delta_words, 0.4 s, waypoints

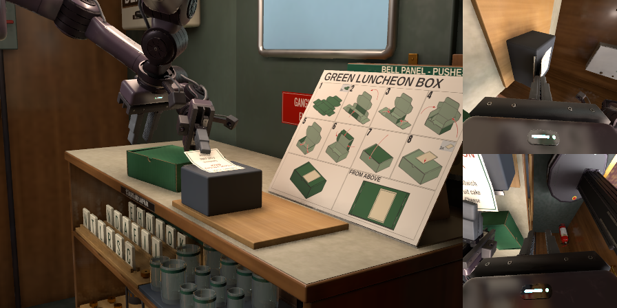R -178 167 1104, -29 86 41, -77 4 -63, 22. L -55 203 1139, 18 40 -90, 22 -91 -36, 0. Base. Camera 1161, 0 18 98, 100 0 0

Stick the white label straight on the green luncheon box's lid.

R right 0 tipaway 0 L right 8 up 75 near 9 tipaway 1 ccw 4 tipleft 1 open 1 B500500500
